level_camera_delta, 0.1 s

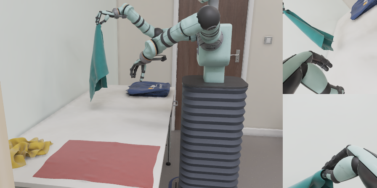R -266 -13 1655, -60 79 -16, -76 -62 -20, 0, tips 12 31 105, 18 39 104, 3 39 106. L -20 256 1313, -17 98 4, 59 14 -80, 51, tips 13 -9 105, 17 -72 106, 3 -73 105. Base. Camera 1359, 0 25 97, 100 0 0

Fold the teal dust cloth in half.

R504500500500501500500t508540474i494474482m502485490 L502502504505497499503t500504500i500499500m500499500 B500500500
